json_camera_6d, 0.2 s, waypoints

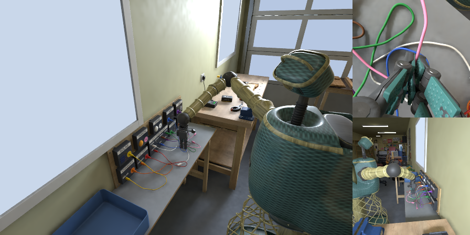R 56 213 1444, 3 88 47, -19 47 -86, 3. Base. Camera 942, -2 -88 -48
{"arm": {"position": [0.056, 0.213, 1.444], "rotation": [0.981, 0.066, -0.184, -0.193, 0.470, -0.862], "gripper": 0.003}, "base": [0.000, 0.000, 0.000]}

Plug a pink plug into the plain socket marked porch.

{"arm": {"position": [0.056, 0.214, 1.444], "rotation": [0.978, 0.071, -0.196, -0.206, 0.467, -0.860], "gripper": 0.000}, "base": [0.000, 0.000, -0.001]}
